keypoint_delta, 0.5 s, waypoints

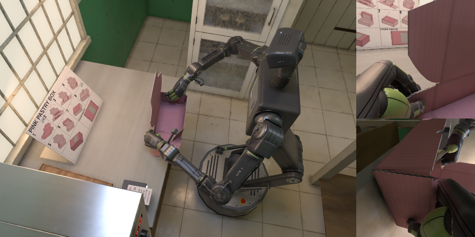R 1 1236 1005, -76 64 8, -10 0 -100, 11, tips 16 39 122, 21 67 124, 4 64 125, -12 65 122, -27 67 109. L -79 1237 748, -1 69 72, 95 23 -21, 0, tips 16 -38 124, 21 -53 125, 4 -50 124, -12 -45 121, -28 -49 110. Base. Camera 2075, 4 83 56, 100 -4 0

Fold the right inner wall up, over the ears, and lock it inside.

R500499501499499488501499510t502519492i500491498m500487495r499497500l500497500 L500500500500500500500500500t497488496i499511495m500502499r501503498l500499500 B500500500
